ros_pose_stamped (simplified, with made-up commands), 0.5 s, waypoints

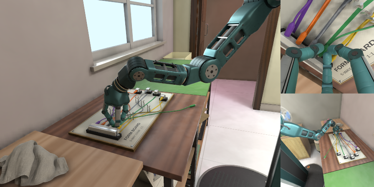R 467 443 43, 13 5 -99, -93 -34 -14, 6, tips 0 -16 152, 8 5 151, -7 4 150. Base. Camera 11 852 400, 58 -73 -37, -80 -60 -7
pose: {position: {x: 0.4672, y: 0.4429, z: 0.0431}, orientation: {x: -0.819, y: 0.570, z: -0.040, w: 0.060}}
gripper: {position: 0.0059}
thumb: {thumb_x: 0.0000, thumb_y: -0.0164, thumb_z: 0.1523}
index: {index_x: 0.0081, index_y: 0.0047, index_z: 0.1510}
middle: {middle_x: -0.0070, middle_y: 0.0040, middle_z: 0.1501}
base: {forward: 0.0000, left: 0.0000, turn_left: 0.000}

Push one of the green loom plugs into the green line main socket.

pose: {position: {x: 0.4609, y: 0.4645, z: 0.0443}, orientation: {x: -0.818, y: 0.570, z: -0.014, w: 0.081}}
gripper: {position: 0.0000}
thumb: {thumb_x: 0.0000, thumb_y: -0.0092, thumb_z: 0.1492}
index: {index_x: 0.0018, index_y: 0.0008, index_z: 0.1476}
middle: {middle_x: -0.0034, middle_y: 0.0025, middle_z: 0.1481}
